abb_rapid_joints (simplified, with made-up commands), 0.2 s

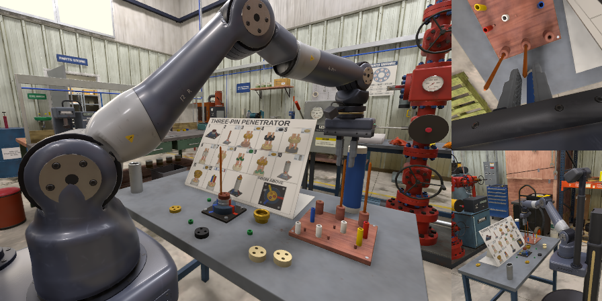R joints 26 54 42 0 83 -22, 609 -267 181, 0 0 -100, 8 100 0, 18. Torso joints 421. Base. Camera -39 -364 319, 76 62 -18, 63 -78 -1
MoveAbsJ [25.9,54.2,42.4,-0.1,83.1,-21.5], v10, fine, tool0;
g_MoveTo 18.2;
Set_torso [420.9];
Set_base [0.0,0.0,0.0];

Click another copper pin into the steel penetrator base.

MoveAbsJ [26.0,54.7,43.5,-0.1,81.4,-21.6], v60, fine, tool0;
Set_base [-0.1,0.0,0.0];
